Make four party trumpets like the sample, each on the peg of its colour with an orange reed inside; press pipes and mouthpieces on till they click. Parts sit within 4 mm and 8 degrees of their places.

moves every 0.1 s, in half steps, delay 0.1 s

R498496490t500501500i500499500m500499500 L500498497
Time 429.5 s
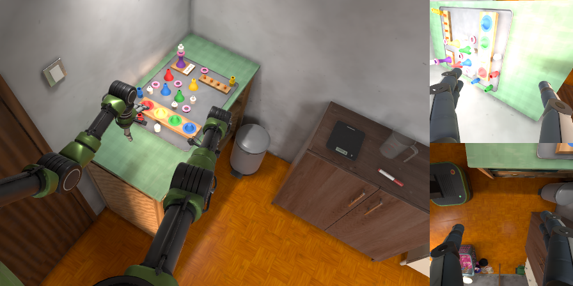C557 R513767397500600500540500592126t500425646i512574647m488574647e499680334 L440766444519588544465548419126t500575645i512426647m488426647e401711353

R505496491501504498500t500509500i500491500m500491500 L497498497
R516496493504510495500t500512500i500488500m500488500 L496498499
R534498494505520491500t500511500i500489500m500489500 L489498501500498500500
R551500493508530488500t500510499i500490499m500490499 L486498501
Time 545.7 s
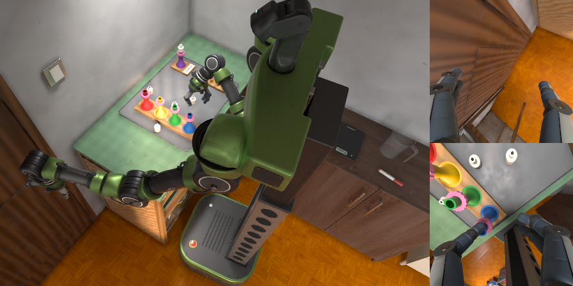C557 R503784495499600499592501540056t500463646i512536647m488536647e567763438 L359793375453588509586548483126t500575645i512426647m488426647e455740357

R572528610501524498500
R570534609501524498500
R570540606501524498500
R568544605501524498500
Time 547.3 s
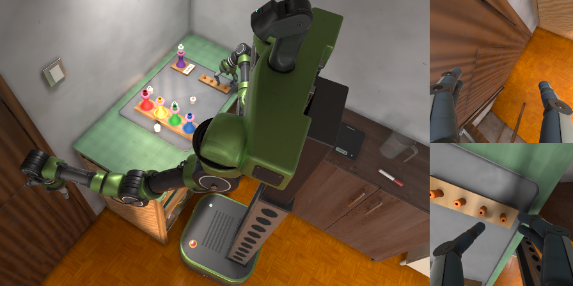C557 R540813554499600499600501494056t500463646i512536647m488536647e559762467 L359793376453588509586548483126t500575645i512426647m488426647e455740357

hold
R500504497503500500500t500504500i500496500m500496500
R500506494t500505500i500495500m500495500
R500510494t500505500i500495500m500495500
R500510497t500505500i500495500m500495500
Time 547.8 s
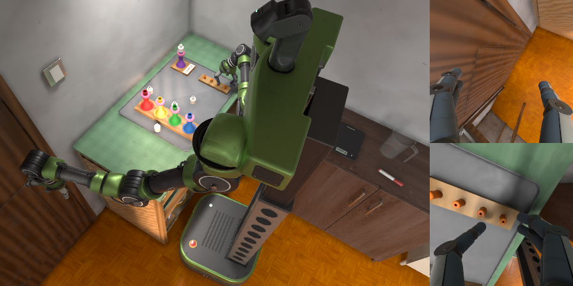C557 R540814554500600500600500494051t500466646i512533647m488534647e559762467 L359793376453588509586548483126t500575645i512426647m488426647e455740357

R501510498t500505500i500495500m500495500
R501508498t500505500i500495500m500495500
R503508500t500505500i500495500m500495500
R501508498t500505500i500495500m500495500
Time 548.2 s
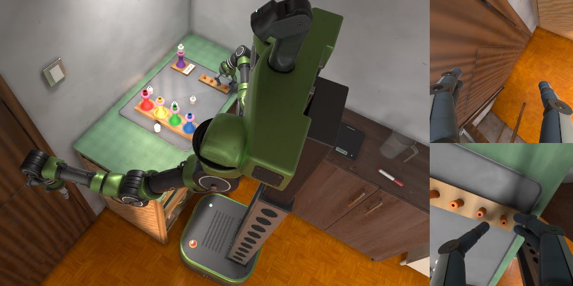C557 R540816554500600501600500494039t500471646i512528647m488528647e559762466 L359793376453588509586548483126t500575645i512426647m488426647e455740357

R501508498t500505500i500495500m500495500
R501506498t500505500i500495500m500495500
R501506498t500505500i500495500m500495500
R501504498t500505500i500495500m500495500
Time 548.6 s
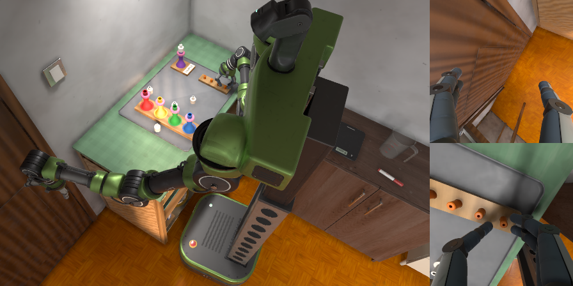C557 R540817554500600501600500494028t500477646i512522647m488522647e559762466 L359793376453588509586548483126t500575645i512426647m488426647e455740357

Rt500505500i500495500m500495500
R501500498t500505500i500495500m500495500
Rt500505500i500495500m500495500
Rt500505500i500495500m500495500
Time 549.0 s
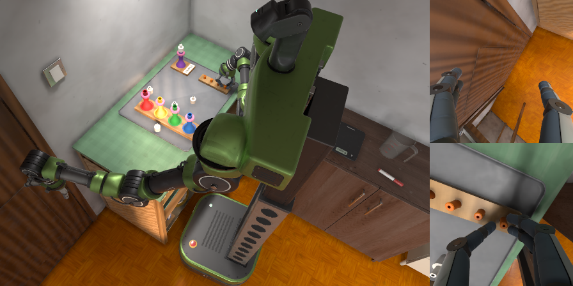C557 R540818554500600501600500494016t500483646i512517647m488517647e559762466 L359793376453588509586548483126t500575645i512426647m488426647e455740357

R501498498t500505500i500495500m500495500
R501492498t500505500i500495500m500495500
R501478498t500505500i500494500m500494500
R500460494t500501499i500499499m500499499
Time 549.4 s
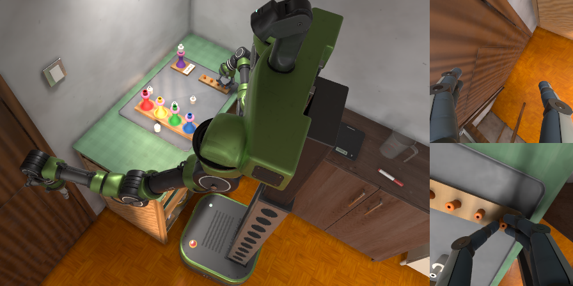C557 R540818554500600501600500494006t500488646i512512647m488512647e559762466 L359793376453588509586548483126t500575645i512426647m488426647e455740357

R491442479t500504498i500497498m500497498
R478432461t500505497i500497498
R462430436i500496499m500496499
R451432419i500496499m500497499
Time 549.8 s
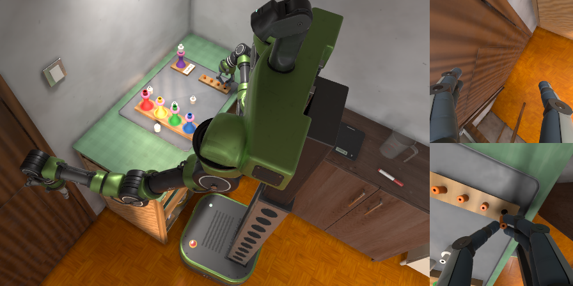C557 R539810551500600501600500494004t500489645i512511647m488510646e559762464 L359793376453588509586548483126t500575645i512426647m488426647e455740357

R444438405t500504499
R441444400
R439450399
R438454397
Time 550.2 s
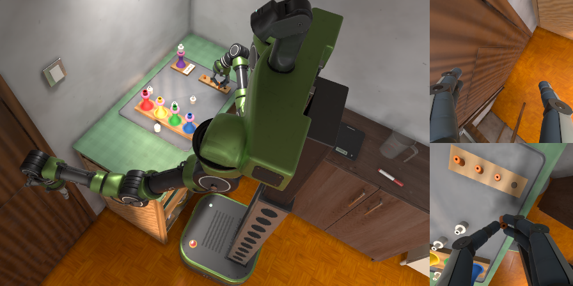C557 R529799537500600501600500494003t500490645i512511647m488510646e559764452 L359793376453588509586548483126t500575645i512426647m488426647e455740357

R439458396
R437460394
R437462394
R437464394
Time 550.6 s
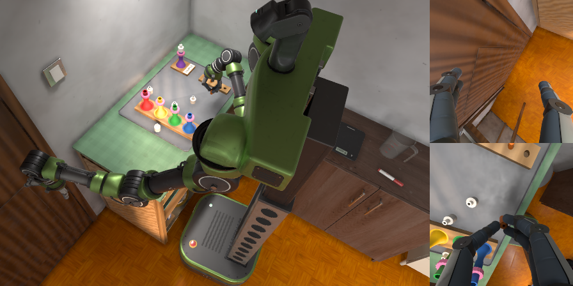C557 R518791519500600501600500494003t500490645i512511647m488510646e562763440 L359793376453588509586548483126t500575645i512426647m488426647e455740357

R437466394
R435468395
R436472393
R438476397
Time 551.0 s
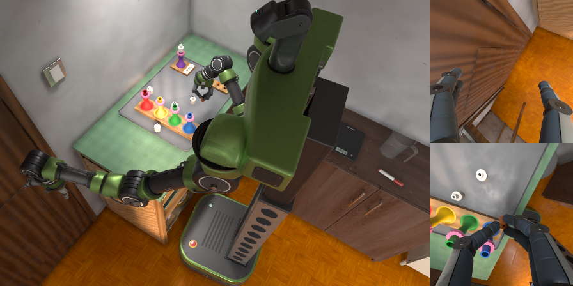C557 R507785501500600501600500494003t500490645i512511647m488510646e569762433 L359793375453588509586548483126t500575645i512426647m488426647e455740357

R444484405
R451492419
R465504442
R480512465
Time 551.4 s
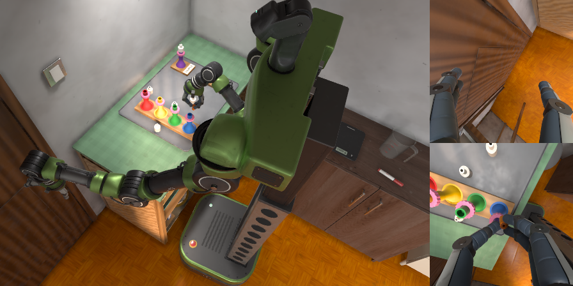C557 R496782484500600501600500494003t500490645i512511647m488510646e576761434 L359793375453588509586548483126t500575645i512426647m488426647e455740357

R491512482t500503499i500496498
R498508493m500498499
hold
hold
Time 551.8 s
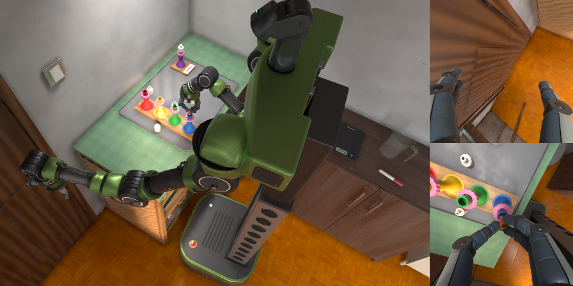C557 R493784480500600501600500494003t500490645i512510647m488510646e578761435 L359793375453588509586548483126t500575645i512426647m488426647e455740357

hold
hold
R503500503
hold
R503504503
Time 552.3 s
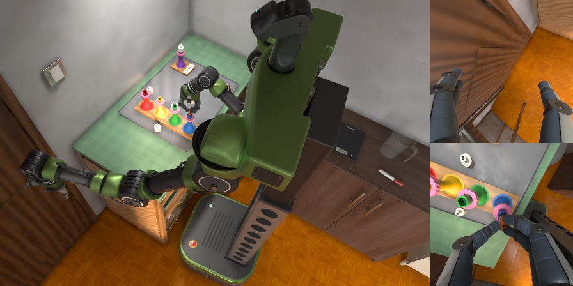C557 R493784480500600501600500494003t500490645i512510646m488510646e579761435 L359793375453588509586548483126t500575645i512426647m488426647e455740357

R503508503
R502512501
R503512500
R503514500
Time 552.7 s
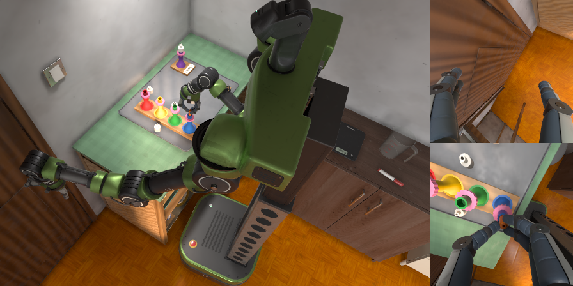C557 R493786480500600501600500494003t500490645i512510646m488510646e579761435 L359793375453588509586548483126t500575645i512426647m488426647e455740357

R503514500
R503514500
R501512498
R500512500
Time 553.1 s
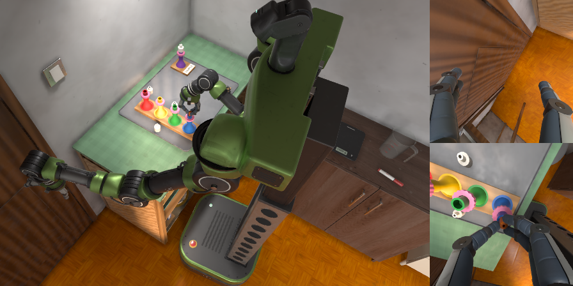C557 R493788480500600501600500494003t500490645i512510646m488510646e580761434 L359793375453588509586548483126t500575645i512426647m488426647e455740357

R500510500
hold
R503502500
hold
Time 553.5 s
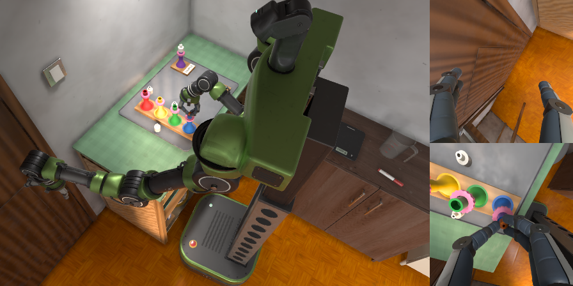C557 R493790480500600501600500494003t500490645i512510646m488510646e580760434 L359793375453588509586548483126t500575645i512426647m488426647e455740357

hold
R503500500t500502499i500498499m500499500
R503502500t500501500i500499500
Rt500499500i500501500m500501500
Rt500498500i500502500m500502500
R500496500t500496500i500504500m500504500
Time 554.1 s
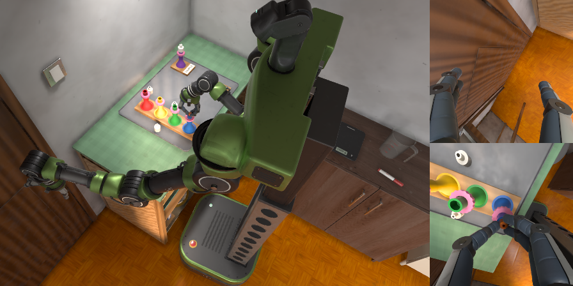C557 R493790480500600501600500494005t500489646i512511647m488511647e580760434 L359793375453588509586548483126t500575645i512426647m488426647e455740357

R502492501t500494500i500505500m500506500
R507480511t500489500i500513500m500513500
R515472526i500509500m500509500
R527474555
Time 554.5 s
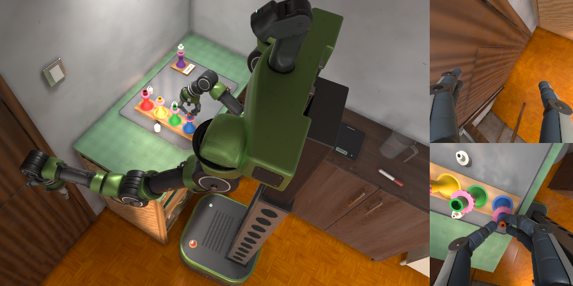C557 R493789480500600501600500494017t500483646i512517647m488517646e580761434 L359793375453588509586548483126t500575645i512426647m488426647e455740357

R541484582
R551500604
R555512615
R557522619500500497500
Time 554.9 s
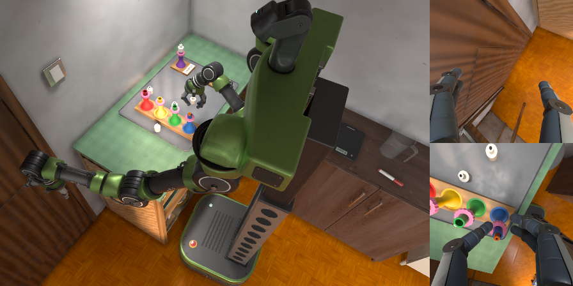C557 R499786492499600500600501494029t500477646i512523647m488522647e573762433 L359793375453588509586548483126t500575645i512426647m488426647e455740357

R557528619
R558532617
R558536617
R558538617
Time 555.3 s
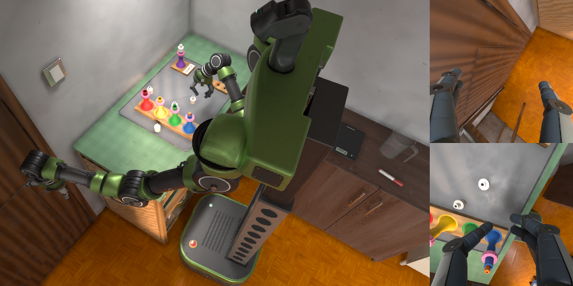C557 R508790513500600500600500494029t500477646i512523647m488523647e563763439 L359793375453588509586548483126t500575645i512426647m488426647e455740357

R558540614
R556542613
R555544612
R555546612
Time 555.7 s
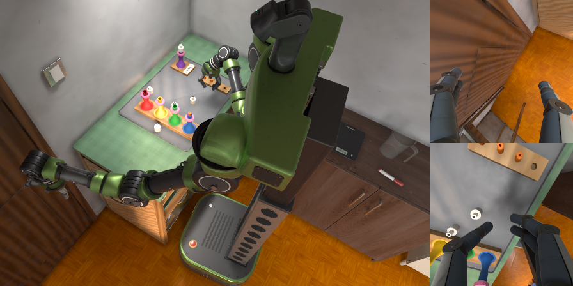C557 R518798533500600500600500494029t500477646i512523647m488523647e558764452 L359793376453588509586548483126t500575645i512426647m488426647e455740357

R553548608
R548548598
R541546582
R530542557
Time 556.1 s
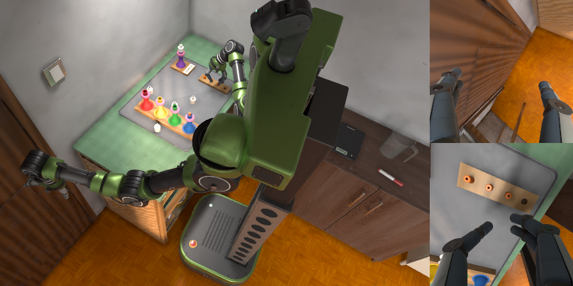C557 R527806552500600499600500494029t500477646i512523647m488523647e557762466 L359793376453588509586548483126t500575645i512426647m488426647e455740357

R518536534
R508522515
hold
hold
